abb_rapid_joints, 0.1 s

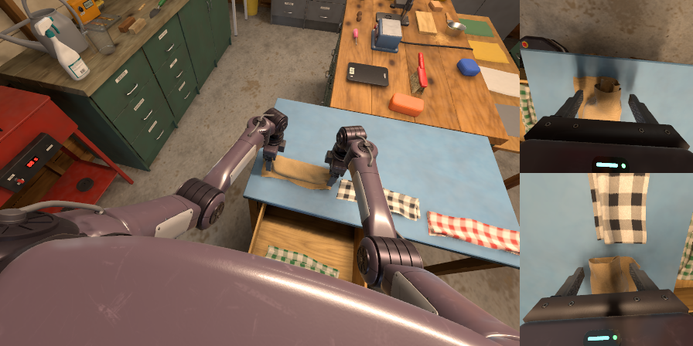R joints 32 -4 -8 54 -12 -86 -69, 598 -134 920, 0 -1 -100, -100 0 0, 84. L joints 35 -5 -11 49 -17 -84 -62, 603 104 919, 0 1 -100, 100 0 0, 84. Torso joints 922. Base. Camera 123 18 1617, 50 14 -86, 27 -96 0
T_ROB_R: MoveAbsJ [31.6,-3.7,-8.4,54.0,-11.6,-85.7,-69.3], vmax, fine, tool0;
T_ROB_R: g_MoveTo 83.9;
T_ROB_L: MoveAbsJ [34.7,-5.1,-11.0,49.1,-16.6,-83.7,-61.6], vmax, fine, tool0;
T_ROB_L: g_MoveTo 84.1;
Set_torso [922.0];
Set_base [0.0,0.0,0.0];

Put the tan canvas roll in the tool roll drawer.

T_ROB_R: MoveAbsJ [32.0,-3.7,-8.8,51.9,-11.4,-83.9,-69.2], vmax, fine, tool0;
T_ROB_L: MoveAbsJ [35.5,-5.0,-11.6,46.4,-16.2,-81.5,-61.7], vmax, fine, tool0;
Set_base [-0.1,0.0,0.0];
